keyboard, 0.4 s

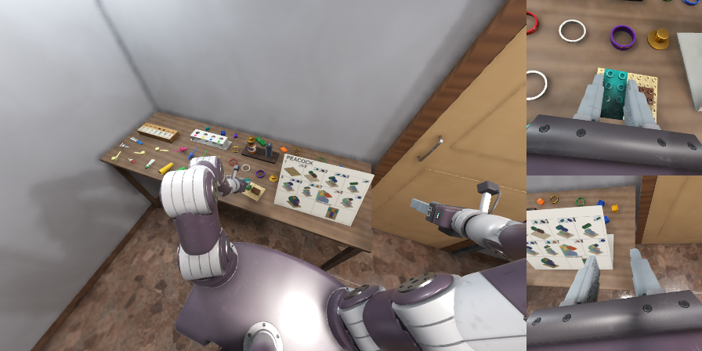R 495 486 247, 12 70 70, 99 0 -17, 43. L -100 816 560, 36 70 62, 86 1 -51, 30. Base. Camera 904, 0 80 60, 100 0 0

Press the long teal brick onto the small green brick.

L> d10 f28 w14 x10
